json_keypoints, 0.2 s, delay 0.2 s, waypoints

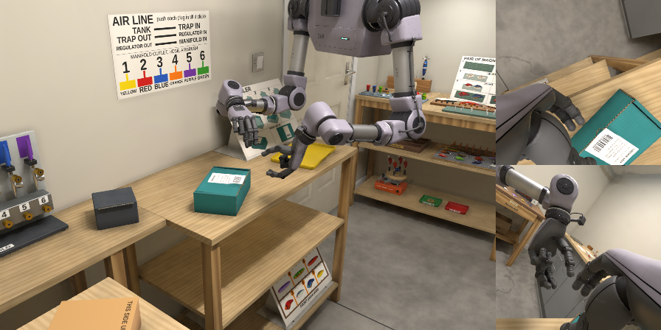R 436 15 183, 11 41 -91, 22 88 42, 47, tips 15 16 125, 23 77 125, 5 78 125, -11 40 66, -27 37 60. L 434 121 146, 56 -77 -31, 17 -27 95, 46, tips 15 -16 125, 23 -77 126, 5 -78 126, -11 -40 66, -27 -38 59. Base. Camera 1132 1118 638, -49 -79 -38, -85 53 0
{"right": {"points": [423.7, -33.9, 292.1, 429.0, -14.7, 169.1, 443.6, 44.2, 197.1], "thumb": [15.1, 15.7, 124.6], "index": [23.2, 77.3, 125.4], "middle": [5.0, 77.6, 125.2], "ring": [-11.3, 39.7, 66.3], "little": [-27.0, 37.5, 59.5]}, "left": {"points": [367.2, 213.3, 184.0, 439.5, 112.2, 177.6, 428.3, 129.8, 114.8], "thumb": [15.2, -16.4, 124.7], "index": [23.2, -77.2, 125.7], "middle": [5.0, -77.9, 125.5], "ring": [-11.3, -40.1, 65.7], "little": [-27.0, -37.6, 59.3]}, "base": [0.0, 0.0, 0.000]}

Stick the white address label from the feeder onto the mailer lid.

{"right": {"points": [419.8, -35.8, 295.5, 424.9, -15.9, 172.6, 439.8, 43.0, 201.1], "thumb": [14.6, 15.2, 124.6], "index": [23.3, 77.5, 125.3], "middle": [5.0, 77.7, 125.2], "ring": [-11.3, 39.7, 66.4], "little": [-27.0, 37.5, 59.6]}, "left": {"points": [367.9, 213.6, 184.6, 440.2, 112.5, 178.2, 429.1, 130.3, 115.2], "thumb": [15.3, -16.1, 124.7], "index": [23.3, -77.3, 125.7], "middle": [5.0, -78.0, 125.5], "ring": [-11.5, -40.1, 65.8], "little": [-27.5, -38.1, 59.2]}, "base": [0.0, 0.1, 0.000]}
